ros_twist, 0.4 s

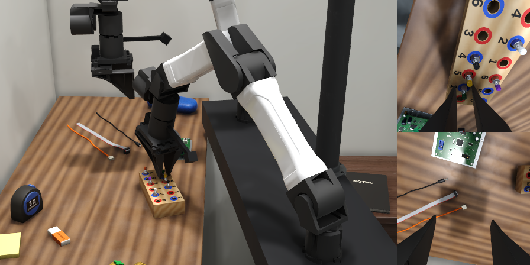R 359 -319 188, 1 1 -100, 1 100 1, 75. L 299 -128 50, 14 -28 -95, 89 45 0, 21. Camera 421 1232 784, -13 -90 -42, -99 15 0

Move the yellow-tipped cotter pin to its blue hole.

right_twist: {linear: {x: 0.000, y: 0.000, z: 0.000}, angular: {x: 0.00, y: 0.00, z: 0.00}}
right_gripper: {position: 0.075}
left_twist: {linear: {x: -0.001, y: 0.016, z: 0.055}, angular: {x: 0.00, y: 0.00, z: 0.01}}
left_gripper: {position: 0.021}
